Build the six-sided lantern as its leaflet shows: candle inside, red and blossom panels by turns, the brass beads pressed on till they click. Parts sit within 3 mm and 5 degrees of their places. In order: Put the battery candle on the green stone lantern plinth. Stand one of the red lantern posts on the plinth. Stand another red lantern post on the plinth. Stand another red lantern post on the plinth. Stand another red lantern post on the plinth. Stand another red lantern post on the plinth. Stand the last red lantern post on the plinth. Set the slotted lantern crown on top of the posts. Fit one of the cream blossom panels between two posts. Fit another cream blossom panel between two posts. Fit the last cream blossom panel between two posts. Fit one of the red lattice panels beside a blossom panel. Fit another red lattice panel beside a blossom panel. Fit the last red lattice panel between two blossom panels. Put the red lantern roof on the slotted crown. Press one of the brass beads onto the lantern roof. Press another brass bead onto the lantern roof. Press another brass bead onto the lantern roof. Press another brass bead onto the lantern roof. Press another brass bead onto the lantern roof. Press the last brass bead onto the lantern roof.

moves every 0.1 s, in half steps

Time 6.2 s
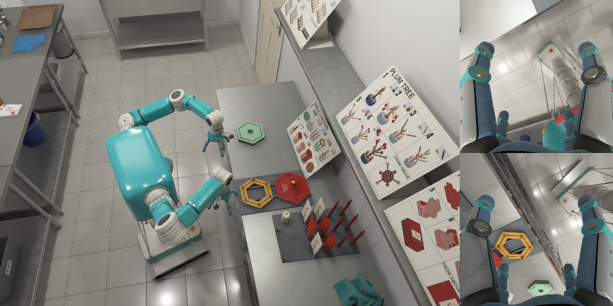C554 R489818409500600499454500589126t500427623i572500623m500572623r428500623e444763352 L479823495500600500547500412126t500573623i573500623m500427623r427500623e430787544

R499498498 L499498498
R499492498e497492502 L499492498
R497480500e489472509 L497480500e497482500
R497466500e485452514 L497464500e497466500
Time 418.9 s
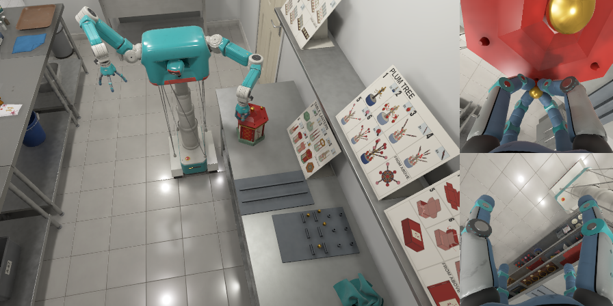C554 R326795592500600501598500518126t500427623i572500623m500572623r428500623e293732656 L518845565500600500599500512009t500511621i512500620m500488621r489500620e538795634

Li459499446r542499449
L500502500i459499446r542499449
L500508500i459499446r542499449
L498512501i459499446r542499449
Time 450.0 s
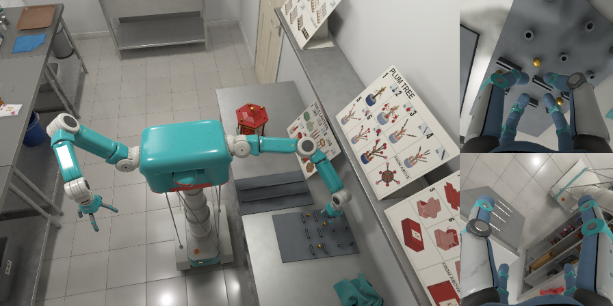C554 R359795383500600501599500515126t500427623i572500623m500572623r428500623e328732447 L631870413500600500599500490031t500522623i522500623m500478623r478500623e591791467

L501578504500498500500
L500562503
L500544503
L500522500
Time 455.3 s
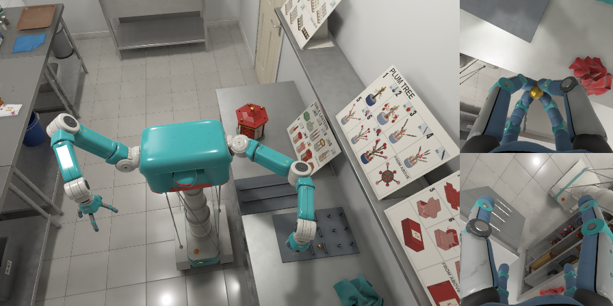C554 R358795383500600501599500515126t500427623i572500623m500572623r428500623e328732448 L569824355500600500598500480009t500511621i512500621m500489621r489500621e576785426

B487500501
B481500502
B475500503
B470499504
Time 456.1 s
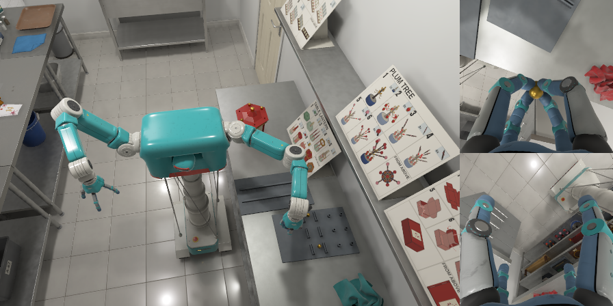C554 R355795408500600501599500516126t500427623i572500623m500572623r428500623e324732473 L566824380500600500598500480009t500511621i512500621m500489621r489500621e572785452

B446500502
B442500502
B439500502
B437500502
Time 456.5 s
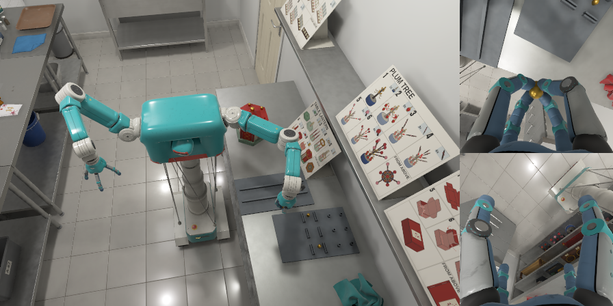C554 R351795433500600501599500516126t500427623i572500623m500572623r428500623e320732498 L562824406500600500598500481009t500511621i512500621m500489621r489500621e568785477

B435500502
B432500503
B430500503
B428500503
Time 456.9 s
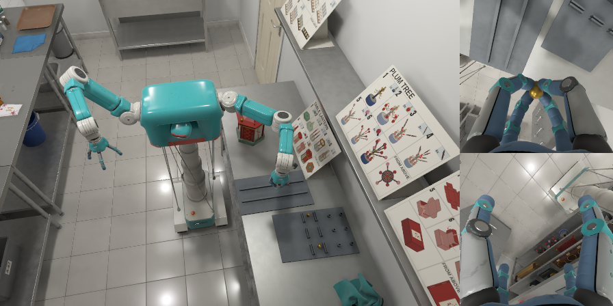C554 R346795462500600501599500516126t500427623i572500623m500572623r428500623e315732527 L558824436500600500598500481009t500511621i512500621m500489621r489500621e563785507

B427500503
B428500503
B428500503
B428499503
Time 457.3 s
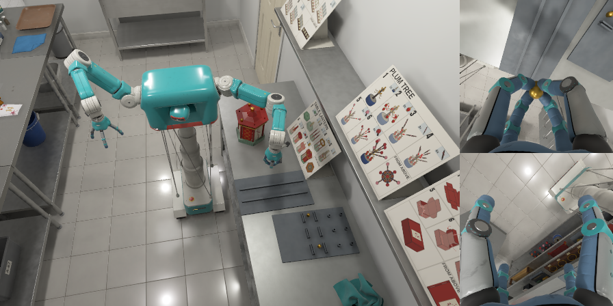C554 R341795494500600501599500517126t500427623i572500623m500572623r428500623e310732558 L553824469500600500598500482009t500511621i512500621m500489621r489500621e558785539

B428499503
B430500502
B433500501
B434500502
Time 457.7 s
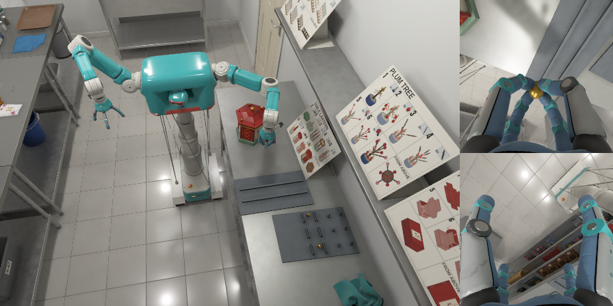C554 R336795525500600501599500517126t500427623i572500623m500572623r428500623e305732588 L548823501500600499598500482009t500511621i512500621m500489621r489500621e553785571

B438500503
B442500503
B444500503
B448500503
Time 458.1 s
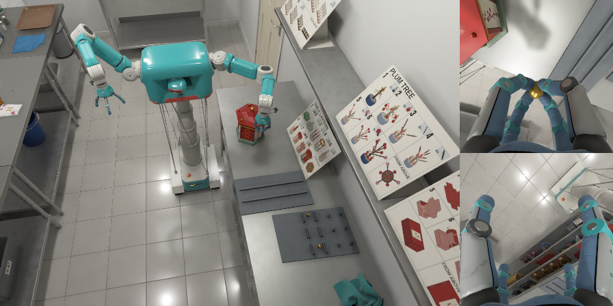C554 R332795551500600501598500517126t500427623i572500623m500572623r428500623e300732614 L543823527500600500598500482009t500511621i512500621m500489621r489500621e548785597

B452500503
B457500503
B462500503
B466499503
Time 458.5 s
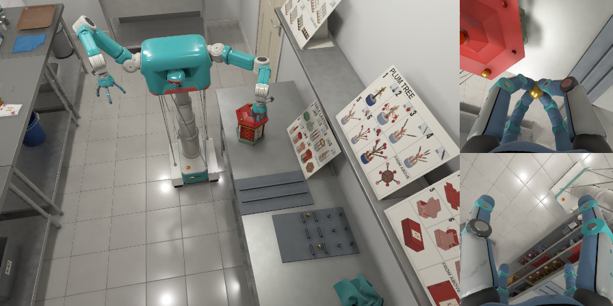C554 R329795570500600501598500518126t500427623i572500623m500572623r428500623e297732633 L540823546500600500598500483009t500511621i512500621m500489621r489500621e545785617

B472500502
B478500500
L500498500 B483500500
B488500500
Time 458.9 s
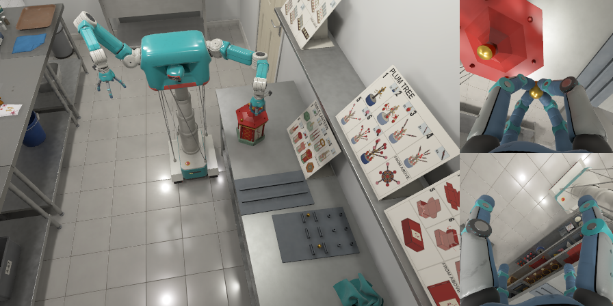C554 R327795580500600500598500518126t500427623i572500623m500572623r428500623e295732643 L539823557500600499599500483009t500511621i512500621m500489621r489500621e543785628

B494500500
hold
hold
hold
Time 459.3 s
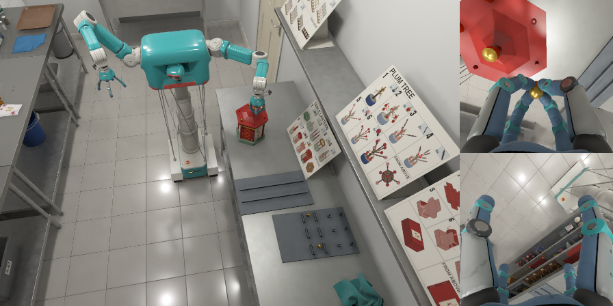C554 R327795581500600501598500518126t500427623i572500623m500572623r428500623e294732644 L539824559500600500599500483009t500511621i512500621m500489621r489500621e543785629

hold
L500500503
L498526501
L498554497
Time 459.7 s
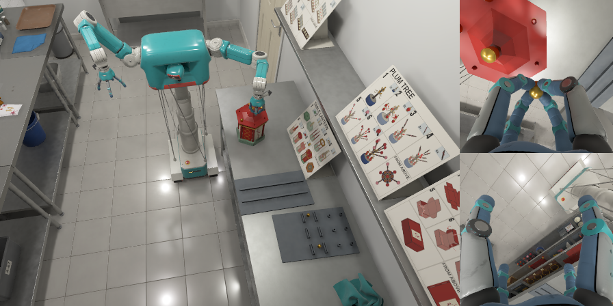C554 R327795581500600501598500518126t500427623i572500623m500572623r428500623e294732644 L539824559500600499599500483009t500511621i512500621m500489621r489500621e543786629

L498570497
L496576498
L497566500
L498548501
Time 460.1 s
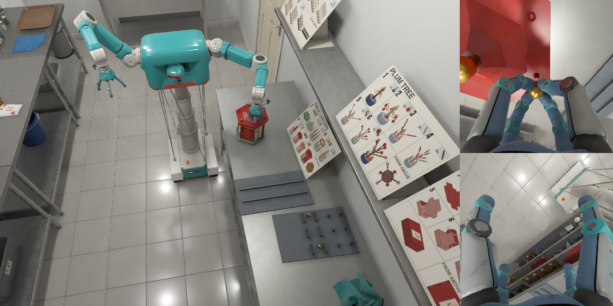C554 R327795581500600501598500518126t500427623i572500623m500572623r428500623e294732644 L538842558500600500599500483009t500511621i512500621m500489621r489500621e544793630

L498522501
L498506501
hold
hold
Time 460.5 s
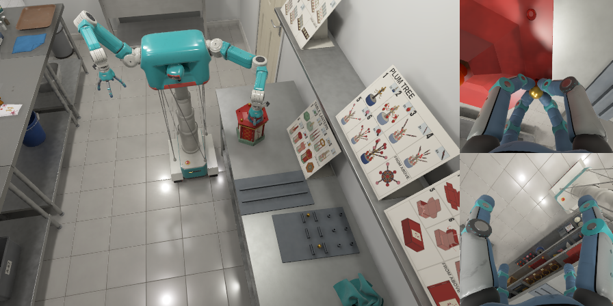C554 R327795581500600501598500518126t500427623i572500623m500572623r428500623e294732644 L538846558500600500599500483009t500511621i512500621m500489621r489500621e544795630

hold
L500502500i458499448r542499448
L499508498
L500510500
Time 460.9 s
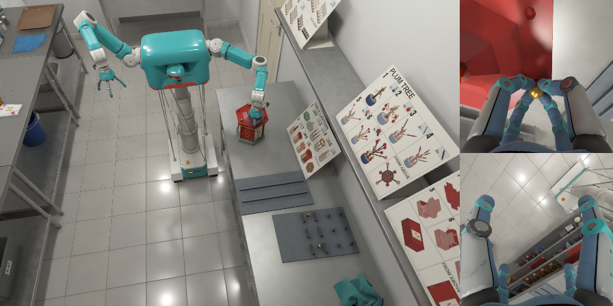C554 R327795581500600501598500518126t500427623i572500623m500572623r428500623e294732644 L538847557500600500599500483009t500511621i512500621m500489621r489500621e544795629

L498510501
L500512503
L500512503
L501514502
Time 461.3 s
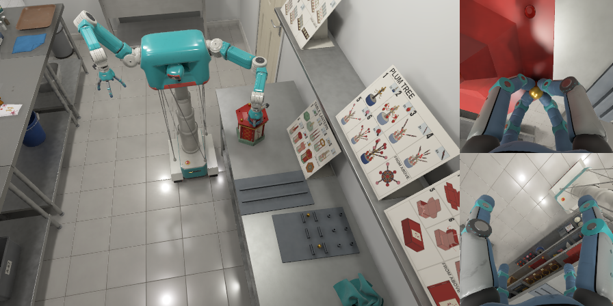C554 R327795581500600501598500518126t500427623i572500623m500572623r428500623e294732644 L538849557500600499599500483009t500511621i512500621m500489621r489500621e544796630

L501518502
L501524502
L501526502
L501528502
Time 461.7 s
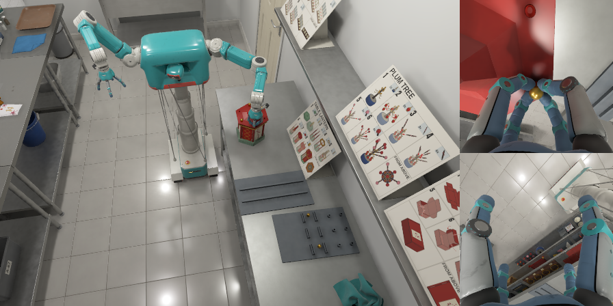C554 R326795581500600500598500518126t500427623i572500623m500572623r428500623e294732644 L537849557500600498599499483009t500511621i511500620m500489621r489500621e543796629

L502530503
L502530503
L502530503
hold
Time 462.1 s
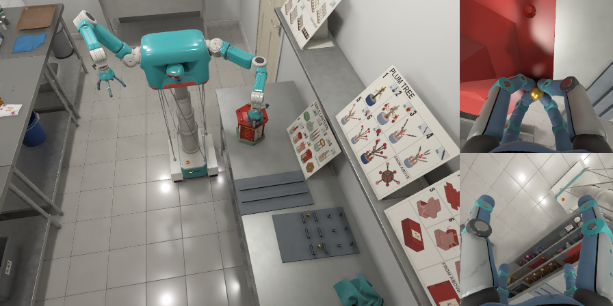C554 R326795581500600500598500518126t500427623i572500623m500572623r428500623e294732644 L537849557501600498599499483009t500511621i511500620m500489621r489500621e543797629

hold
L502516503t500480486i472500479m500529478r529500478
L501504504503498500500t500500501i499500500m500501500r501500500
L501502502503496500500t500501500i501500500m500499500r499500500
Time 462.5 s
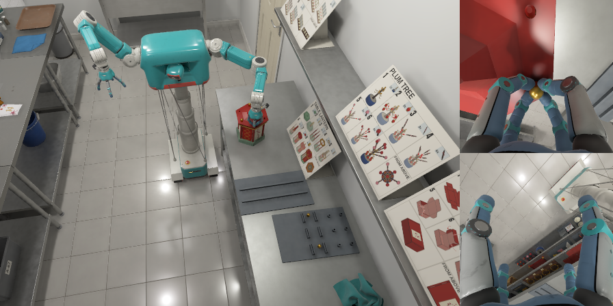C554 R327795581500600501598500518126t500427623i572500623m500572623r428500623e294732644 L538849557501600499599499483010t500512621i512500620m500488621r489500621e544796630

L501502502501496502500t500502500i502500500m500498500r498500500
L500502503501496502500t500503499i502500499m500498499r498500499
L500494503i502500500m500498500r497500500
L501472502500502500500t500503500i502500500m500498500
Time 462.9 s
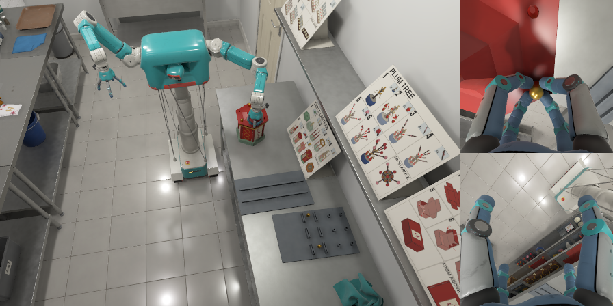C554 R327795581500600501598500518126t500427623i572500623m500572623r428500623e294732644 L538849557500600500599500486017t500515621i515500621m500485621r485500621e543796629

L501446502499504498500t500501500
L500430503500504500500m500498500r498500500
L498426501500504500500t500502501i503500501m500497501r497500501
L500438500t500504501i504500501m500496501r496500501
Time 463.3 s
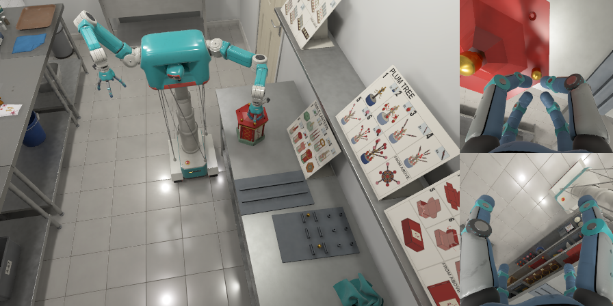C554 R327795581500600501598500518126t500427623i572500623m500572623r428500623e294732644 L538838557500600500599500484020t500516621i516500621m500483621r483500621e543790629

L501454502t500504502i504500502m500496502
L500474503t500503501r497500501
Lt500502501i502500501m500498501
hold
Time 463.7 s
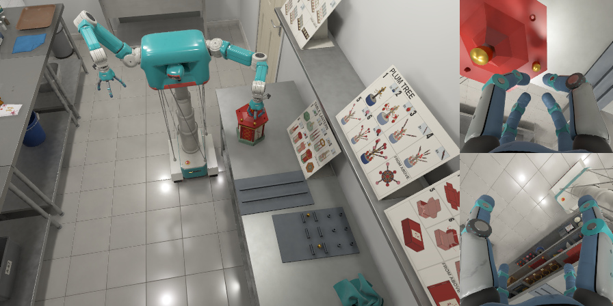C554 R327795581500600501598500518126t500427623i572500623m500572623r428500623e294732644 L538830557500600500599500483029t500521623i521500623m500479623r479500623e543788629

Li501500500m500499500
hold
Lr499500500
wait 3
Lt500503501i504500502m500497501r496500502
Lt500515504i515500504m500485504r485500504
Lt500533504i551500500m500467504r450500500
Lt500541501i559500493m500456500r442500493
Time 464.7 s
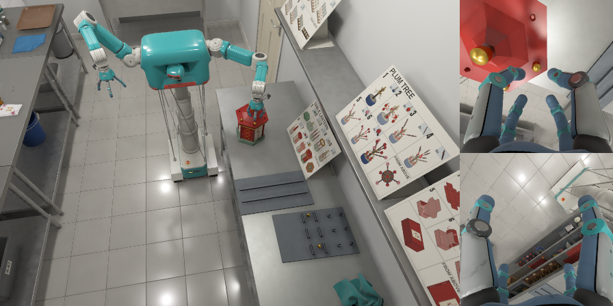C554 R327795581500600501598500518126t500427623i572500623m500572623r428500623e294732644 L538830557500600500599500483054t500535627i536500627m500467627r464500627e543788629

Lt500536497i555500485m500461496r445500486
Lt500524495i536500483r464500483
hold
Li511500492r491500492
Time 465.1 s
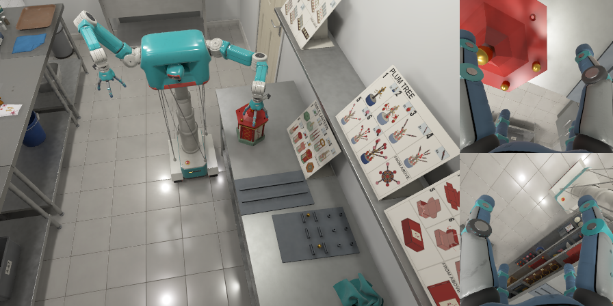C554 R327795581500600501598500518126t500427623i572500623m500572623r428500623e294732644 L538830557500600500599500483126t500570624i589500614m500431624r410500614e543788629

Lr494500495
Lr494500495
L510496513500504500500t500489500m500509500r496500496
L529492528500514500500t500486500m500512500
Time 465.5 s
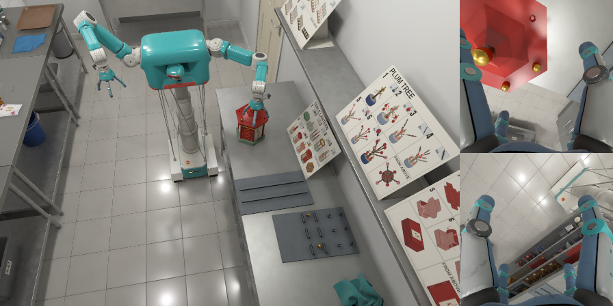C554 R327795581500600501598500518126t500427623i572500623m500572623r428500623e294732644 L538830558500600500598500482126t500571623i596500609m500429623r404500609e544788630

L547488545500524500500m500512500
L559484558500530500500t500491500m500511500
L564490564502532499500t500494500m500511500
L567498567502534499500t500494500m500512500
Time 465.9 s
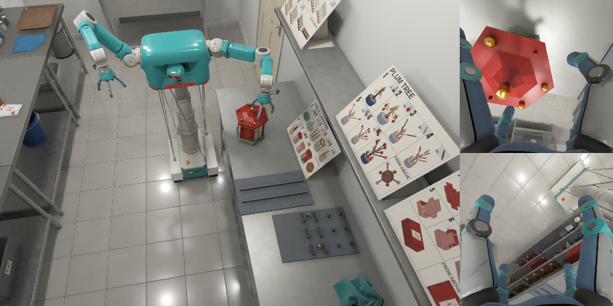C554 R327795581500600501598500518126t500427623i572500623m500572623r428500623e294732644 L551828570501600500592500462099t500557623i596500609m500444623r407500612e549786641

L565506569500534500500t500495500m500511500
L562516571500534500500t500494500m500512500
L559522571502534499500t500493500m500512500
L559522571502534499500t500492500m500512500
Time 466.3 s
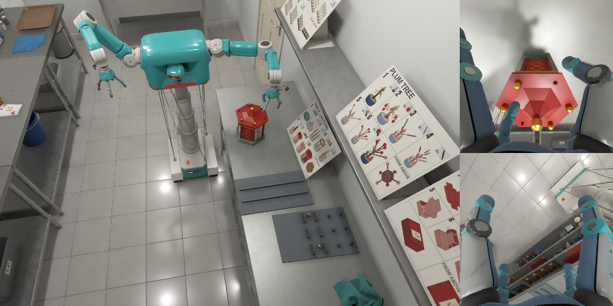C554 R327795581500600501598500518126t500427623i572500623m500572623r428500623e294732644 L564831585501600501579500439079t500550623i596500609m500458623r407500612e554784656

L555522569500532500500t500492500m500512500
L551520564500530500500t500492500m500512500
L545516556502526499500t500489500m500513500
L534512542503520500500t500488500m500506500
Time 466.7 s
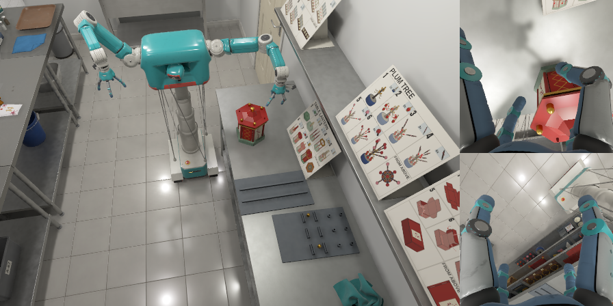C554 R327795581500600501598500518126t500427623i572500623m500572623r428500623e294732644 L576836599501600501563500423055t500540623i596500609m500471624r407500612e555781668

L522508526501514502500t500488500m500506500
L510502510500506500500t500488500m500504500
Lt500496499m500509497r497500497
L498498501t500482492i498500502m500529485r499500499
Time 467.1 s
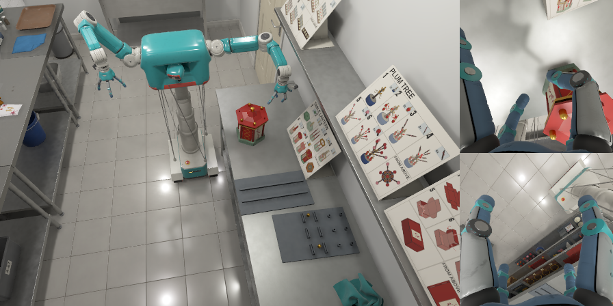C554 R327795581500600501598500518126t500427623i572500623m500572623r428500623e294732644 L579837603501600502558501419035t500526623i596500609m500477623r407500612e555780670

Lt500496499i500500499m500503499r496500497
Lt500485494i499500501m500517491r498500498 B502500500
Lt500506503i501500499m500489505r496500496 B509500500
Lt500504503i503500497m500488505 B520500500
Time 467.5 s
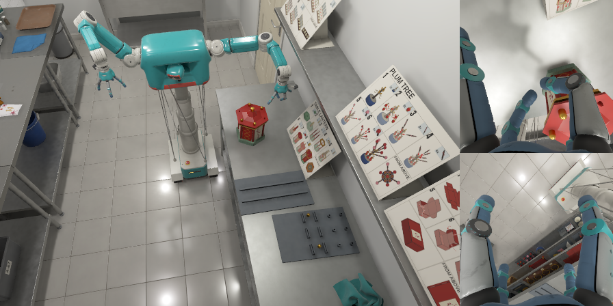C554 R327795580500600500598500518126t500427623i572500623m500572623r428500623e295732642 L579837602501600501558500419009t500515619i594500610m500493617r408500612e556780668

Li502500498r498500498 B530500500
Li502500498 B539500501
B547500501
Li503500497r498500498 B555500501
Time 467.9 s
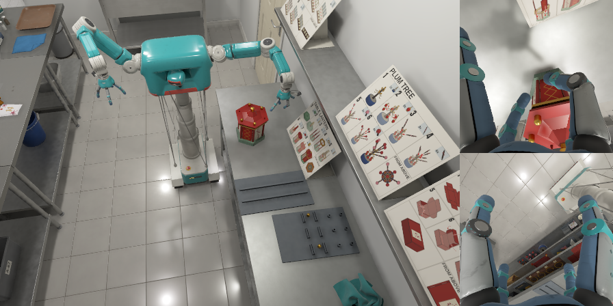C554 R330795566500600501598500518126t500427623i572500623m500572623r428500623e298732626 L582837587501600501558501419030t500522623i594500610m500479623r409500613e559780652

B561500501
B563500502
B566500502
Li502500498r496500497 B565500502
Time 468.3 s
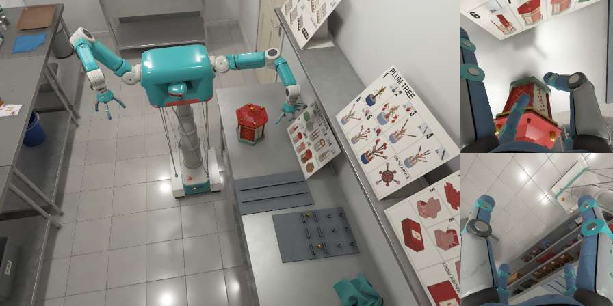C554 R335795539500600501598500518126t500427623i572500623m500572623r428500623e303732599 L587837560501600502558501419030t500522623i594500610m500478623r410500614e564780624

B564501502
B561501502
Lr497500497 B556501500
Lr497500497 B548501499
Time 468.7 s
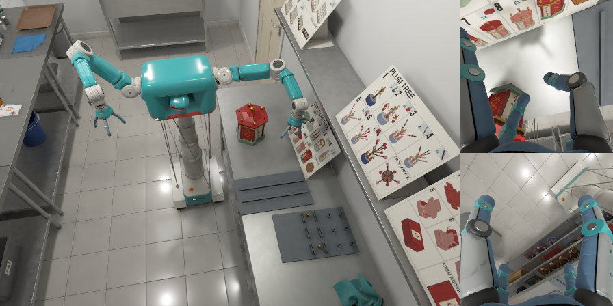C554 R341795510500600501598500519126t500427623i572500623m500572623r428500623e308732571 L592837534501600502559501419030t500522623i594500611m500478623r407500611e569780599

Lr497500497 B540501499
Lr498500498 B531501498
B521501497
B511501497
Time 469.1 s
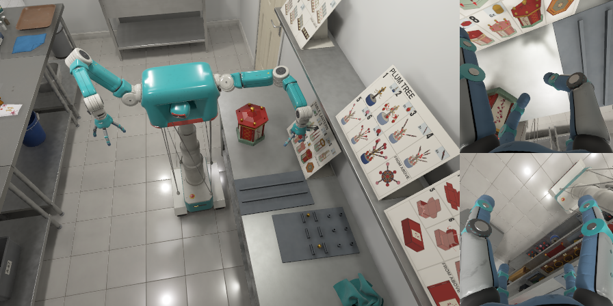C554 R344795494500600501598500519126t500427623i572500623m500572623r428500623e311732557 L596837518501600502559501419030t500522623i594500611m500478623r408500612e571780586

Lr496500496 B506501497
B511501498
B522500498
Li503500497 B532500497
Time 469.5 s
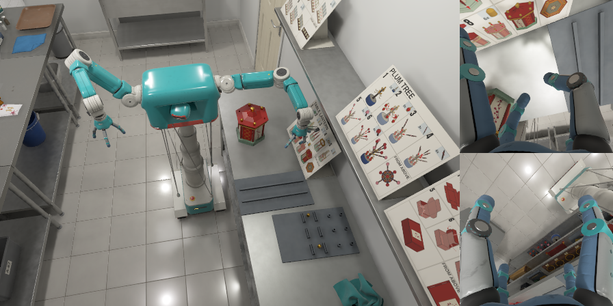C554 R345794490500600500598500519126t500427623i572500623m500572623r428500623e312732551 L596837514501600501559500419030t500522623i594500611m500478623r408500612e573780579

B541500496
B549500495
B555500494
B561499492
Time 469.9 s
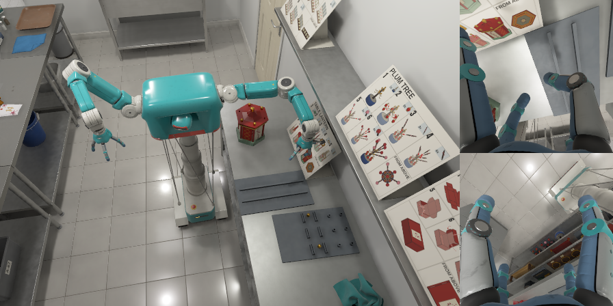C554 R349795468500600500598500519126t500427623i572500623m500572623r428500623e316732531 L600837492501600501559501419030t500522623i594500610m500478623r408500612e577780559

B565499491
B565499493
B566499493
B564499494
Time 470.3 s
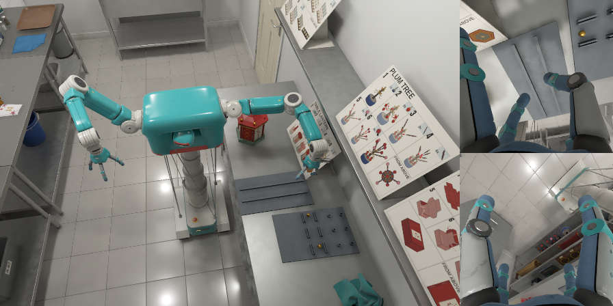C554 R353795440500600501598500517126t500427623i572500623m500572623r428500623e321732504 L605837460501600502558501418030t500522623i594500610m500478623r408500612e582780528

B559498495
B551498496
B545498499
B535498502
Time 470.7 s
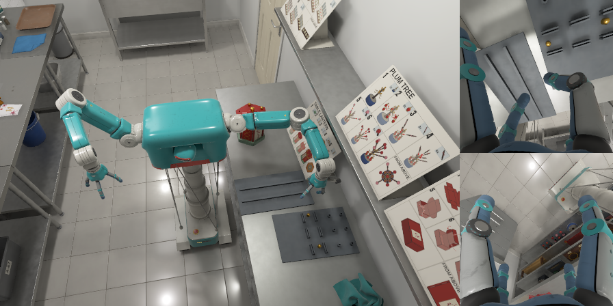C554 R356795419500600501599500516126t500427623i572500623m500572623r428500623e325732484 L608837434501600502556501417030t500522623i594500610m500478623r408500612e586780502

B525498503
B515498504
hold
hold
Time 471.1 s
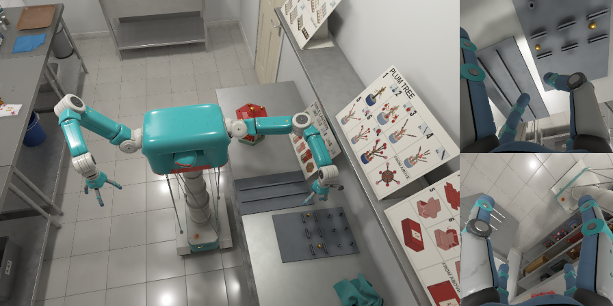C554 R357795411500600501599500516126t500427623i572500623m500572623r428500623e326732476 L609837427501600502556501417030t500522623i594500610m500478623r408500612e587780496

hold
hold
hold
L500530497 B500500500
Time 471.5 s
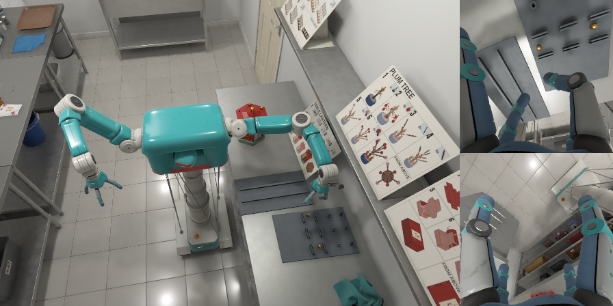C554 R357795411500600501599500516126t500427623i572500623m500572623r428500623e326732476 L609837428501600502557501418030t500522623i594500610m500478623r408500612e587780496

L502562499
L503588498498500501500
L505600496
L504606495498498501500
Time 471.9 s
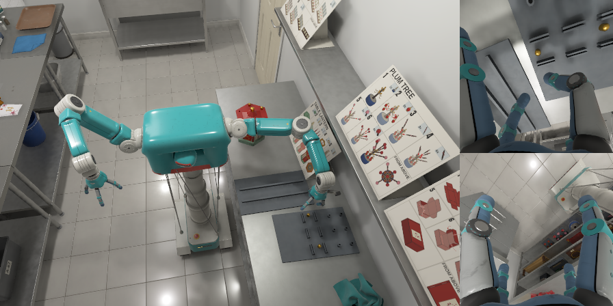C554 R357795412500600501599500516126t500427623i572500623m500572623r428500623e326732476 L610855427500600501557501418030t500522623i594500610m500478623r408500612e588787494

L502606496
L502602499497500500500
L503594500
L500574500
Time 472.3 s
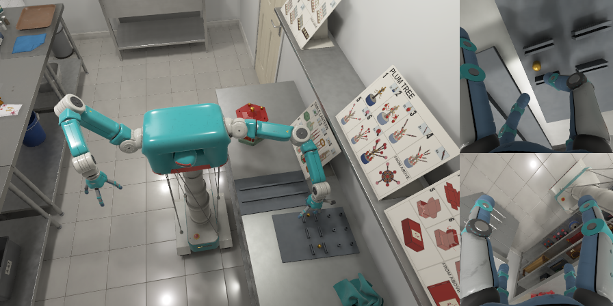C554 R357795411500600501599500516126t500427623i572500623m500572623r428500623e326732476 L610878426500600500557500418030t500522623i594500610m500478623r408500612e588798490

L498554501
L498528501
hold
L501496502
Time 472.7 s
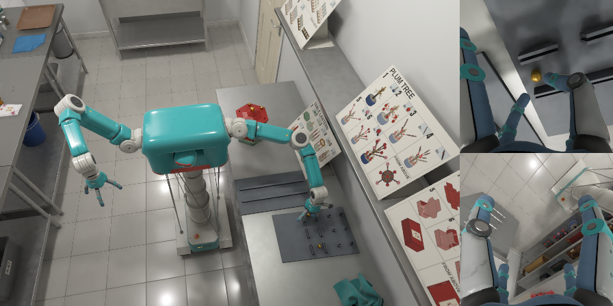C554 R357795411500600501599500516126t500427623i572500623m500572623r428500623e326732476 L610886426500600500557500418030t500522623i594500610m500478623r408500612e587803488

hold
hold
hold
L500496500
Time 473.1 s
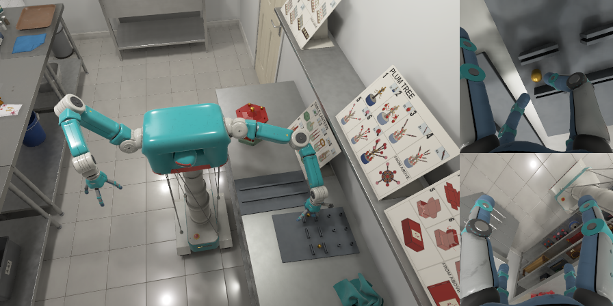C554 R357795411500600501599500516126t500427623i572500623m500572623r428500623e326732476 L610886426500600500557500418030t500522623i594500610m500478623r408500612e587802488

hold
hold
L500498500
hold
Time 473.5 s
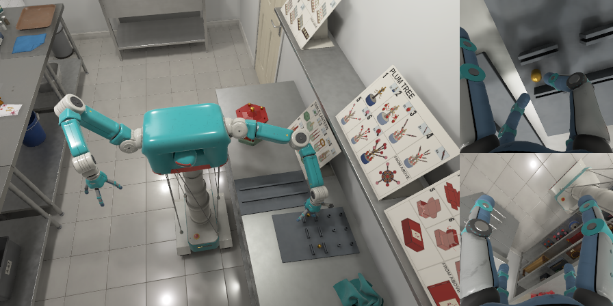C554 R357795411500600501599500516126t500427623i572500623m500572623r428500623e326732476 L611886426500600500557500418030t500522623i594500610m500478623r408500612e587803488

hold
L498516501
L498534501
L498538504
